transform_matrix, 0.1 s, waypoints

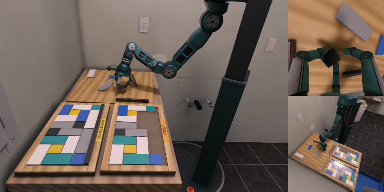R 510 215 60, 27 -6 -96, 30 -94 14, 50, tips 0 -35 152, 26 15 151, -30 18 152. Base. Camera -156 1027 565, 45 -75 -49, -84 -54 6
matrix: 0.915 0.296 0.273 0.510 0.324 -0.944 -0.060 0.215 0.240 0.144 -0.960 0.060; gripper: 0.050; thumb: 0.000 -0.035 0.152; index: 0.026 0.015 0.151; middle: -0.030 0.018 0.152
base: 0.000 0.000 0.000

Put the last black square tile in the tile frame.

matrix: 0.815 0.508 0.278 0.421 0.527 -0.850 0.010 0.283 0.242 0.138 -0.960 0.079; gripper: 0.035; thumb: 0.000 -0.032 0.151; middle: -0.027 0.016 0.151
